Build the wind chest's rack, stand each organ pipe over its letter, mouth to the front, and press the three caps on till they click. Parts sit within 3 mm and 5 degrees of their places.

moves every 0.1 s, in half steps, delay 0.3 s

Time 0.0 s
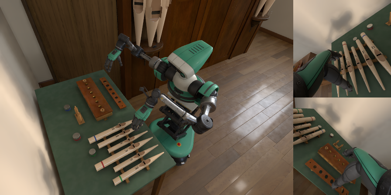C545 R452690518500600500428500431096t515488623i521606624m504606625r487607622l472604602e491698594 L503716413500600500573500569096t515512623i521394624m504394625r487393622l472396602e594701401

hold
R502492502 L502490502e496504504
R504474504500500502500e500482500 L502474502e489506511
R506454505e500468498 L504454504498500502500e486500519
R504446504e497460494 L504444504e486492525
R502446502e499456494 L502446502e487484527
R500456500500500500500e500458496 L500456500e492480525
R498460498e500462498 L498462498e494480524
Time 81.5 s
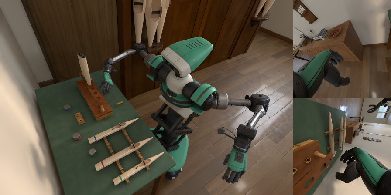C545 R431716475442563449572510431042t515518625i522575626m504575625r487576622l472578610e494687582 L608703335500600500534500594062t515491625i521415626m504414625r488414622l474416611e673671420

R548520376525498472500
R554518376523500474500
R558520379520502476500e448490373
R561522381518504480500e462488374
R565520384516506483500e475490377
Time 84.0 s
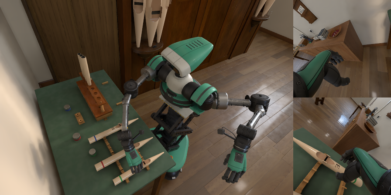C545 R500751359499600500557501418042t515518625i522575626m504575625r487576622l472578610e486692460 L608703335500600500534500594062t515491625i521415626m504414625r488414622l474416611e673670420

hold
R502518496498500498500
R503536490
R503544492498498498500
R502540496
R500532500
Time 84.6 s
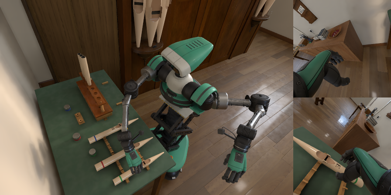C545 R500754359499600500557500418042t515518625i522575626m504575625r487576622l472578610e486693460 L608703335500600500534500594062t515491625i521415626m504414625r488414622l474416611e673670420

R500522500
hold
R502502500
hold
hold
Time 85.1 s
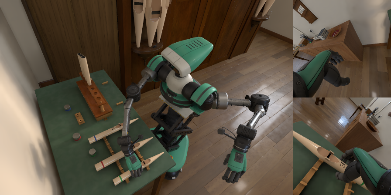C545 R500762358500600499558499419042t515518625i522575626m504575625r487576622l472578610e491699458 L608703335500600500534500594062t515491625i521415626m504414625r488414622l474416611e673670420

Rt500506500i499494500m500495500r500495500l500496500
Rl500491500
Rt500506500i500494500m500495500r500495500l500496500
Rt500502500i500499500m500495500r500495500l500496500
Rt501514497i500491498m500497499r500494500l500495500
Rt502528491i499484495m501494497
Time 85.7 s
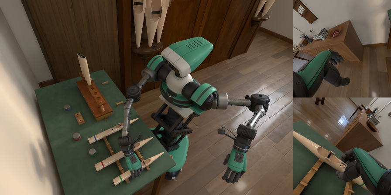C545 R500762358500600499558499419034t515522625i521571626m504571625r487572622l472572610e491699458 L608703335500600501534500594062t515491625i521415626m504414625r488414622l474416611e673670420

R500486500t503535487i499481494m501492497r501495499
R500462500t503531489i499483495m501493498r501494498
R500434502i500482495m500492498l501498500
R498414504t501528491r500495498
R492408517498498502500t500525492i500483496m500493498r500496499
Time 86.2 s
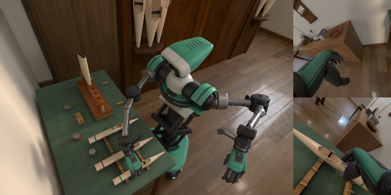C545 R500760357500600499558499419030t516525624i520570625m504570625r487568622l472567610e490699458 L608703335500600501534500594062t515491625i521415626m504414625r488414622l474416611e673671420

R486414545496494504500t499522493i500485496m500494498r500497499
R473422576493492507500t499519495i500487497m500495499
R464428603491488511500t499517495i500488497
R459432621489486511500t499515496i499489497m500496498r501498499
R458434625489484511500t499514497i499490498m500497499
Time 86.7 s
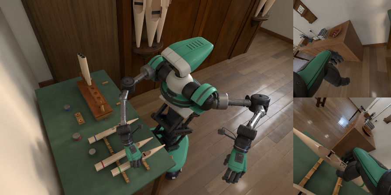C545 R498739363497600496560499420030t516525624i521570626m504569625r487568622l473565610e481688464 L608703335499600501534500594062t515491625i521415626m504414625r488414622l474416611e673670420

R460432623491484511500e448466630
R460432623491484511500t500520495i500488497m501496499e462472627
R458434623491484513500e476478630
R454434622489486513500t500519495r500499500
R453434620487488515500t500518495i499489497
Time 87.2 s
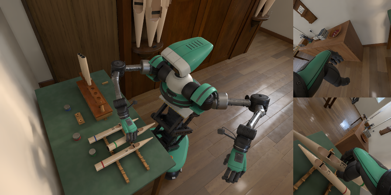C545 R488722393487598485570498428031t515523624i521569626m504569625r488568621l473565610e461677495 L608703335500600501534500594062t515491625i521415626m504414625r488414622l474416611e673671420

R448440622486490517500
R443440617484492521500
R437442615482496522500
R433444612480498524500
R427446612477502528500t501519495i500488497r500497499
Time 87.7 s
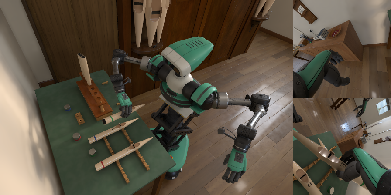C545 R475705424475592470577500436030t515524624i521569626m504569625r488569622l473565610e459674530 L608703335499600501534500594062t515491625i521415626m504414625r488414622l474416611e673670420

R422450607475504530500
R418452605473508532500
R414454600471510533500e578534590
R410458598471512533500e579538576
R408458598469512535500e577538561
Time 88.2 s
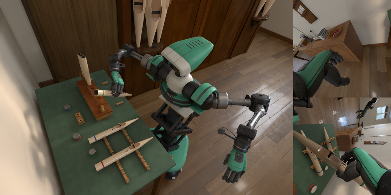C545 R456690452454575453576505435030t516524624i521569626m505569625r488569621l473565610e472680562 L608703335499600501534500594062t515491625i521415626m504414625r488414622l474416611e673670420

R409456596469512535500e572536551
R411458596467514535500e561534538
R411462592469514533500e548538521
R416464587471512531500
R422466577473510530500
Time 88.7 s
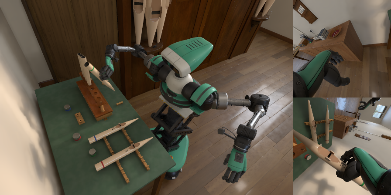C545 R432678478430542442566508425030t516524624i521569626m505569625r488568621l473565610e492689581 L608703335500600500534500594062t515491625i521415626m504414625r488414622l474416611e673671420

R434478566475510526500
R447488555480508522500
R462506539486506517500
R478526522493504509500e510526499
R491534509496502504500
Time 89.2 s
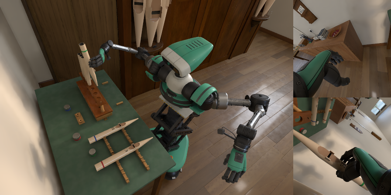C545 R411669499418507444557504418030t516524624i521569626m505569625r488568621l473565610e500697584 L608703335500600501534500594062t515491625i521415626m504414625r488414622l474416611e673671420

R498528502
R500518500
R502508500
hold
hold
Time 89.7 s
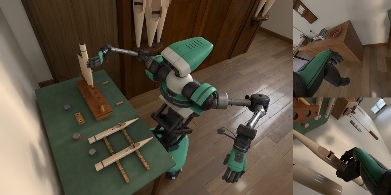C545 R407675504416499446554503416030t516524624i521569626m505569625r488568621l473565610e503702584 L608703335500600500534500594062t515491625i521415626m504414625r488414622l474416611e673671420

hold
R498514504502498504500
R495532508501498506500
R495550508
R498562504500500502500
R500568502e514526497
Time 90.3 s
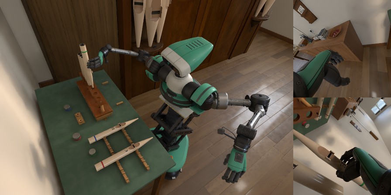C545 R407677504416499445555504416030t516524624i521569626m505569625r488568621l473565610e503703584 L608703335500600501534500594062t515491625i521415626m504414625r488414622l474416611e673670420

R502570500e514530495
R502562500m499495498r500499500
R502550500
R500536500
R500528500
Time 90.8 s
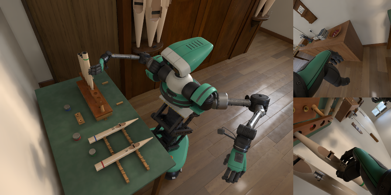C545 R406693505417497445555505416030t516524624i521569626m505569625r488568621l473565610e507709584 L608703335500600501534500594062t515491625i521415626m504414625r488414622l474416611e673671420

R500522500
R500518500
R500510500500498500500
hold
hold
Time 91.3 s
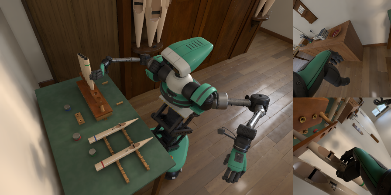C545 R406703505416497445555505416030t516524624i521569626m503569625r488569621l473565610e509712583 L608703335500600500534500594062t515491625i521415626m504414625r488414622l474416611e673671420

hold
Rt500510498i500494499m500498499r500499500
Rt501500500i500499500m500499500r500499500
Rt500499500i500501500m500501500r500501500l500501500
Rt500499500i500502500m500502500r500502500l500502500
Rt499499500i500502500m500503500r500503500l500503500
Rt499498500i500503500m500503500r500504500l500504500
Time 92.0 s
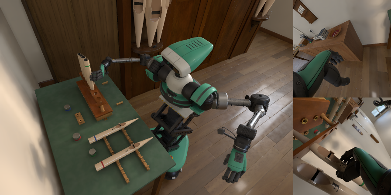C545 R406704505417497444555505417032t516522625i522570626m503570625r488569621l473565610e509712583 L608703335500600500534500594062t515491625i521415626m504414625r488414622l474416611e673671420

Rt499494500i500506500m500505500r500506500l500511500
Rt499495500l500512500
Rt499497500r500504500
hold
Ri499500499m501501500
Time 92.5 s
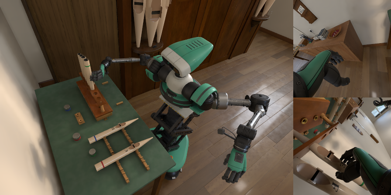C545 R406704505417497444555505417042t516518625i522575626m503575625r488575622l473574610e509712583 L608703335500600501534500594062t515491625i521415626m504414625r488414622l474416611e673671420

hold
R511500507
R530498519500502500500
R551498533500502498500e559514510
R566498542502502496500e575516509
R571498531507498491500e571498513
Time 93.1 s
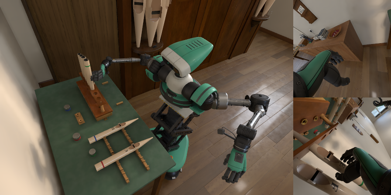C545 R407704506417497444555505417046t515516625i521577625m504577625r488577622l473580610e509712583 L608703335500600501534500594062t515491625i521415626m504414625r488414622l474416611e673671420

R570496499516494483500
R558494457525486472500
R544492420534480463500
R534494397538478459500e411408506
R531498386538478457500e389418488
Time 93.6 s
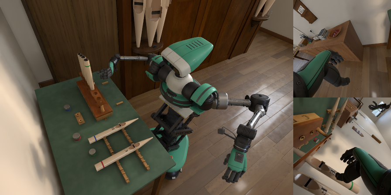C545 R425704511418509444557507418046t515516625i521577625m504577625r488577622l473580610e525711587 L608703335500600500534500594062t515491625i521415626m504414625r488414622l474416611e673671420

R531504386538482455500e375434466
R531514382540486456500e367450445
R531524378540494456500
R531536378539502453500
R533550381538508455500
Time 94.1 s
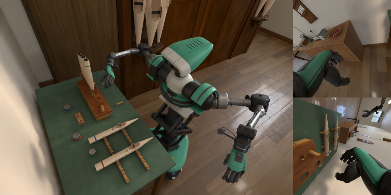C545 R434706483441556441574507433046t515516625i521577625m504577625r488577622l473580610e503689586 L608703335500600501534500594062t515491625i521415626m504414625r488414622l474416611e673670420

R531560382536514457500
R531568386536520459500e415498380
R528574392534522461500e431498377
R525570400531522467500
R522570412529520471500
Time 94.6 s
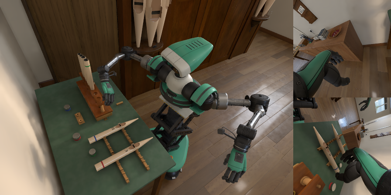C545 R444719452471590469572499430046t515516625i521577625m504577625r488577622l473580610e471685562 L608703335500600500534500594062t515491625i521415626m504414625r488414622l474416611e673671420

R517564429522516476500
R511564451516512481500
R507560471509508489500
R503552484505504494500
R501542494
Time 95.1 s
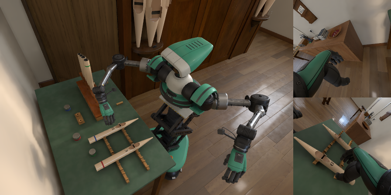C545 R451738429495600497559500420046t515516625i521577625m504577625r488577622l473580610e458686531 L608703335500600500534500594062t515491625i521415626m504414625r488414622l474416611e673671420

R500532498
R498518500
hold
hold
hold
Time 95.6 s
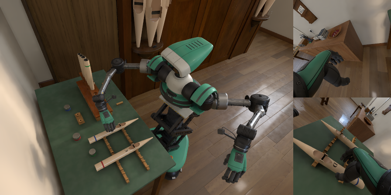C545 R452750426499600501557501418046t515516625i521577625m504577625r488577622l473580610e457691524 L608703335500600500534500594062t515491625i521415626m504414625r488414622l474416611e673671420

R501520494498500500500
R501540490
R501550492498498500500
R500544496
R500534500
R500524500
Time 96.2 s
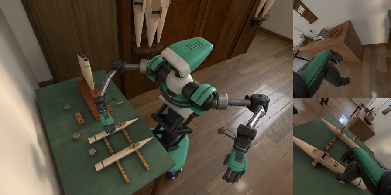C545 R452754425499600500557500418046t515516625i521577625m504577625r488577622l473580610e457693523 L608703335500600500534500594062t515491625i521415626m504414625r488414622l474416611e673671420

R500512500
hold
hold
hold
Rt500506500i500496500m500495500r500495500l500496500
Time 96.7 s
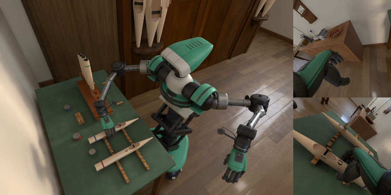C545 R451762424499600499558500419046t515516625i521577625m504577625r488577622l473580610e457696521 L608703335500600500534500594062t515491625i521415626m504414625r488414622l474416611e673671420

Rl500491500
Ri500496500m500495500r500495500
Rt500505499i500496500m500495500r500495500l500497500
Rt500500499i500496500l500499500
Ri500499500m499500500r500499500
Rt501515497i500495499m500497499r500498500l500497500
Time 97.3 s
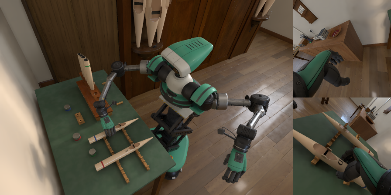C545 R451762424499600499558500419036t515521625i521573625m504572625r488572622l473572610e457696521 L608703335500600501534500594062t515491625i521415626m504414625r488414622l474416611e673671420

Rt503531491i500488497m500494497r500497499
Rt504540485i500482495m501489496r500495499
Rt504536486r500494498
R502484500t503534487l500499500
R502460500t503531489i499483496
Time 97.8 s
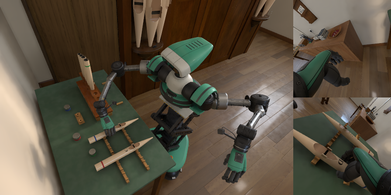C545 R451762425499600499558500419032t515524624i521571625m504571625r487571622l473569610e457696521 L608703335500600501534500594062t515491625i521415626m504414625r488414622l474416611e673671420

R500434498t502528491i499485496m500491497r501495499
R498418500t501524493i500487497m500492498r501496499
R501406510497500506500t500521494i500489497m500493498r501497500e500458526
R503404528491500513500t499519495i500489498e503456551
R505400551484502525500t499518495i500490498m500494498r500497499
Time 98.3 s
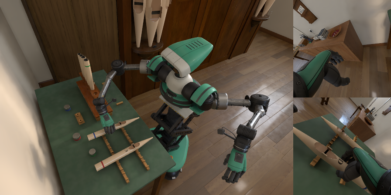C545 R452753424499600499558500419032t517524624i520572625m504571625r487570621l473568610e457694522 L608703335500600501534500594062t515491625i521415626m504414625r488414622l474416611e673671420

R507398575477502536500i500491498r500497499
R510394587472500544500
R509394593470500545500t499520495i500489498
R504394591470500545500t499522494i500488497m500493498
R492396590472500546500t499523493
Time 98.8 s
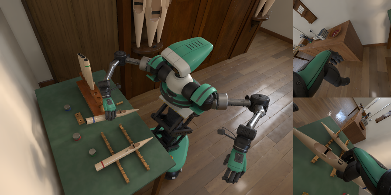C545 R452728436478596485557501418032t516524624i521571625m504571625r488570621l473568610e460684540 L608703335500600501534500594062t515491625i521415626m504414625r488414622l474416611e673671419

R478400588472498546500
R464404585469498547500
R448408584469500547500
R436412580470500545500e576532549
R425418573470500545500e559538534
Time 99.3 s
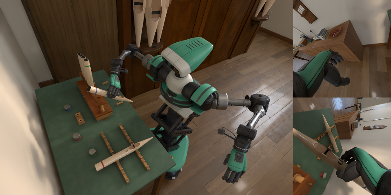C545 R449700459441571461557502418032t516524624i521571625m504570625r488570621l473568610e480684572 L608703335500600501534500594062t515491625i521415626m504414625r488414622l474416611e673671420

R417424569472500544500e541536518
R418432563474500540500e523528508
R425438555477500536500e510528501
R435450548479500534500
R444466543481500530500
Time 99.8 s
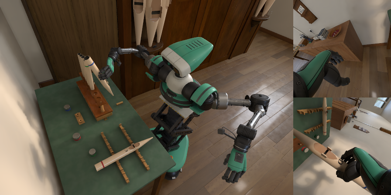C545 R430676479420530448556503417032t516524624i521571625m504571625r488570621l473568610e498692584 L608703335500600501534500594062t515491625i521415626m504414625r488414622l474416611e673671420

R459492532486502521500
R476516518493502513500
R489530507497500506500
R498528502t499522494i499488497
R500518500
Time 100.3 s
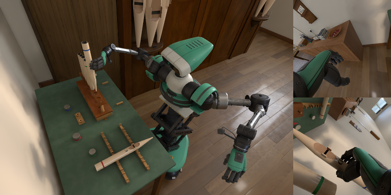C545 R415667490416501446554503416032t516524624i521571625m504571625r488570621l473568610e500699584 L608703335500600501534500594062t515491625i521415626m504414625r488414622l474416611e673670420

hold
hold
hold
R499514506502498502500
R497532510506498503500e506516499
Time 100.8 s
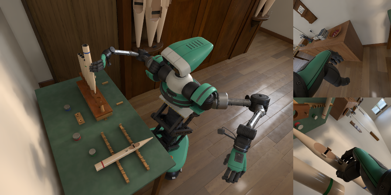C545 R414673490416499446554504416032t516524624i521571625m504570625r488570621l473568610e502701584 L608703335500600500534500594062t515491625i521415626m504414625r488414622l474416611e673670420

R497550508
R500560504t498521494i500489497
R502568502
R502568500
R502558498
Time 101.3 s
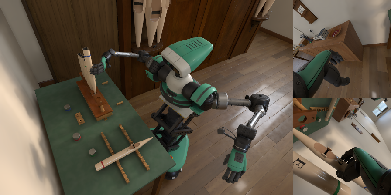C545 R414681492417500445555506417032t515524624i521571625m504570625r488570621l473568610e503704584 L608703335500600500534500594062t515491625i521415626m504414625r488414622l474416611e673671420

R500544498t499523494i500488498e509522495
R500534500e507520495
R502526500e504512496
R502522500500498500500e504508498
R500516500t499521494i499489497
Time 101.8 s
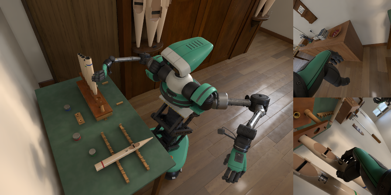C545 R414696492416500445555506417032t515524624i521571625m504571625r488571621l473568610e508709584 L608703335500600500534500594062t515491625i521415626m504414625r488414622l474416611e673671420

R500508502t499519495i499490498m501494499
hold
Rt498518495
Rm500494498
Rt499513497i500493498m500496499r500498499
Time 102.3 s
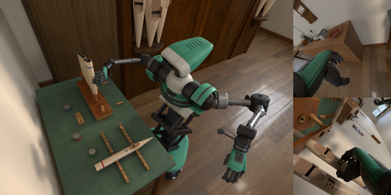C545 R414701492417500444555507417032t515524624i520571625m504571625r488571621l473568610e509712583 L608703335500600500534500594062t515491625i521415626m504414625r488414622l474416611e673670420

Rt500505499i500498499m500499499r500499500
R500500500t500499500i500501500m500501500r500501500l500501500
Rt500499500i500501500m500501500r500501500l500502500
Rt499499500i500502500m500502500r500502500l500503500
Rt500498500i500503500m500503500r500503500l500503500
Rt500494500i500505500m500506500r500506500l500507500
Rt500493500i500505500r500506500l500510500
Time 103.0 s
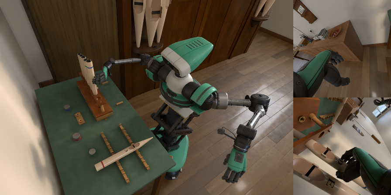C545 R414701492417500444555507417036t515521624i521573625m504572625r488572621l473570610e509712583 L608703335500600500534500594062t515491625i521415626m504414625r488414622l474416611e673670420

Rt500495500i500503500
Rt500498500
R504500502
R521498512500502500500
R540498526
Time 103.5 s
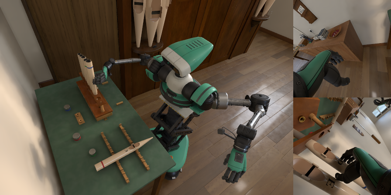C545 R414701492417500444555507417048t515515624i521578625m504578625r487578621l473580610e509712583 L608703335500600501534500594062t515491625i521415626m504414625r488414622l474416611e673670420

R561500538498502500500
R571502539e586524504
R568508508501496494500e564512504
R557518467505492490500e524488506
R536526421511486487500e465464511
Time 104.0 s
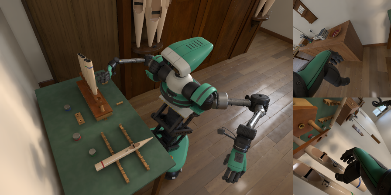C545 R423701498416499446554506416049t515515624i521578625m504578625r487579621l473581610e518713585 L608703335500600501534500594062t515491625i521415626m504414625r488414622l474416611e673670420

R518532389513482485500e415448508
R510536372516480483500e380436497
R510538370518480482500e365428479
R514536371518482480500e363426461
R520534371520486478500e365426439
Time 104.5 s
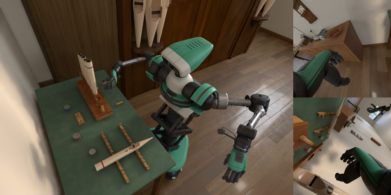C545 R434707481423512438563506423049t515515624i521578625m504578625r487579621l473581610e518709587 L608703335500600500534500594062t515491625i521415626m504414625r488414622l474416611e673671420

R526534372523490474500
R532534372527492470500
R538534373529496467500
R544532376532502463500e404440368
R551532380536508459500e423436356
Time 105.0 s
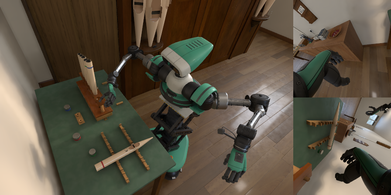C545 R439717447437538433574505433049t515515624i521578625m504578625r487579621l473581610e484690575 L608703335500600500534500594062t515491625i521415626m504414625r488414622l474416611e673671420

R557528385540512458500e440432342
R561528389540514458500
R560526395540516458500
R559526401540518458500
R557526403540518460500
